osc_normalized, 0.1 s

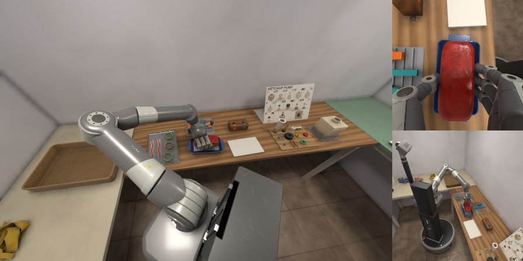R 180 -434 89, -33 -21 -92, -53 85 0, 72, tips 0 -50 176, 30 44 178, 0 46 178, -30 45 178. Base. Head -62 48. Camera -23 86 802, 31 -59 -74, -88 -47 0

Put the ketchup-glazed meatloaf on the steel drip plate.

[0.002, -0.003, -0.018, 0.000, 0.000, 0.000, 0.24, 0.000, 0.000, 0.000, 0.000, 0.000, 0.000, 0.000, 0.000, 0.000, 0.000, 0.000, 0.000, 0.000, 0.000, 0.000, 0.000, 0.000]
